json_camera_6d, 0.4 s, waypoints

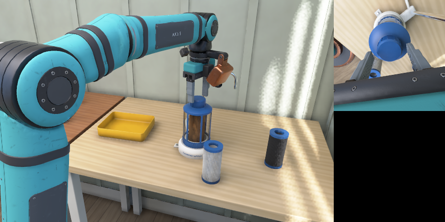R 106 -52 914, 1 91 42, 68 -31 66, 68. Camera 562, -1 -90 -43
{"arm": {"position": [0.106, -0.052, 0.914], "rotation": [-0.729, -0.286, 0.622, 0.685, -0.312, 0.659], "gripper": 0.068}}

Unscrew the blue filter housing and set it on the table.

{"arm": {"position": [0.105, -0.034, 0.922], "rotation": [-0.729, -0.286, 0.622, 0.685, -0.313, 0.658], "gripper": 0.068}}
